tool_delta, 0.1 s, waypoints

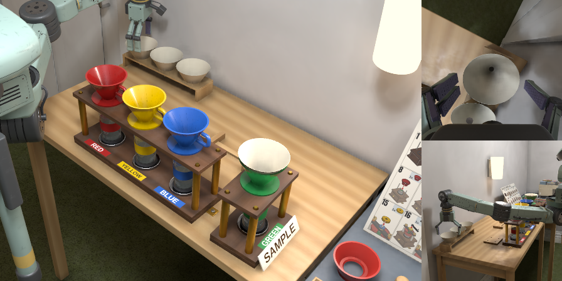R -185 810 1523, 0 100 0, 26 0 97, 120. Base. Camera 906, 4 62 78, 100 -6 0

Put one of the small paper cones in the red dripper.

R500500505500500499500 B500500500
